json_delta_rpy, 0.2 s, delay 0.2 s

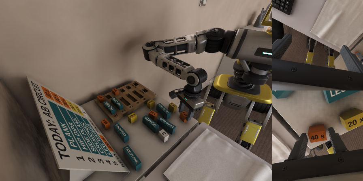R 299 -222 39, -1 0 -100, -57 -82 0, 48. L 472 133 308, 0 0 -100, 0 -100 0, 110. Base. Camera 801 -174 521, -67 -44 -60, -55 84 0

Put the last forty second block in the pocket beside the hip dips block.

{"right": {"position": {"x": 0.3, "y": 0.0, "z": -0.4}, "grip": 0.00}}
